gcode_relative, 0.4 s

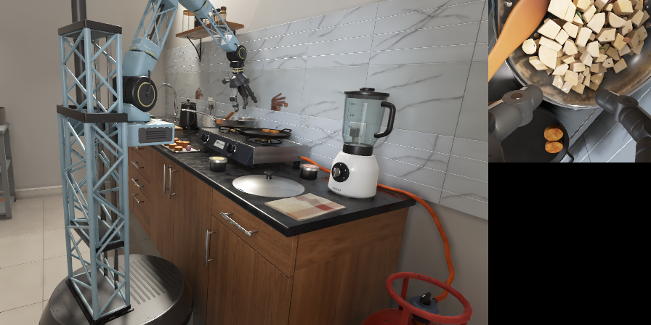R 708 83 1077, 16 -3 -99, 95 29 15, 58, tips 0 -42 176, 30 124 157, 0 39 178, -30 125 157. Base. Camera -464 -1168 1157, 68 69 -23, 72 -69 7

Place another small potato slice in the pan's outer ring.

G91 G1 X-39.7 Y106.5 Z-2.8 A-3.9 B0.6 C5.3 S58.4
